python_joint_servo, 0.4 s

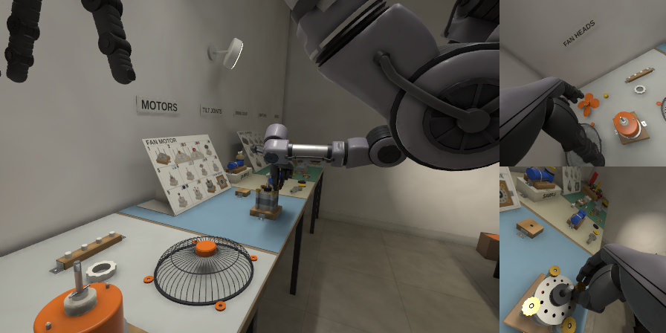R joints 14 22 72 -15 -93 98, 436 -553 106, 0 0 -100, -24 -97 0, 16, tips 15 32 123, 22 62 125, 5 63 125, -12 41 57, -27 39 53. L joints 40 -20 98 -20 -101 -3, 602 157 394, 0 0 -100, -100 0 0, 96, tips 15 12 123, 26 -105 124, 5 -106 125, -16 -106 122, -40 -102 103. Torso joints 605. Base. Camera 406 342 360, 15 -97 -20, -99 -16 5
right.servo_j([0.244, 0.384, 1.264, -0.267, -1.615, 1.702])
right.gripper.move(0.016)
right.move_thumb(0.015, 0.032, 0.123)
right.move_index(0.022, 0.062, 0.125)
right.move_middle(0.005, 0.063, 0.125)
right.move_ring(-0.012, 0.041, 0.057)
right.move_little(-0.027, 0.039, 0.053)
left.servo_j([0.705, -0.349, 1.711, -0.354, -1.764, -0.048])
left.gripper.move(0.096)
left.move_thumb(0.015, 0.012, 0.123)
left.move_index(0.026, -0.105, 0.124)
left.move_middle(0.005, -0.106, 0.125)
left.move_ring(-0.016, -0.106, 0.122)
left.move_little(-0.040, -0.102, 0.103)
torso.move(0.605)
base.move(0.000, 0.000, 0.000)

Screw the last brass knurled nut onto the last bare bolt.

right.servo_j([-0.069, 0.569, 1.567, 0.014, -1.129, 1.051])
right.move_thumb(0.015, 0.030, 0.124)
right.move_index(0.022, 0.061, 0.125)
right.move_ring(-0.012, 0.041, 0.062)
right.move_little(-0.027, 0.038, 0.056)
left.servo_j([0.705, -0.350, 1.711, -0.356, -1.762, -0.049])
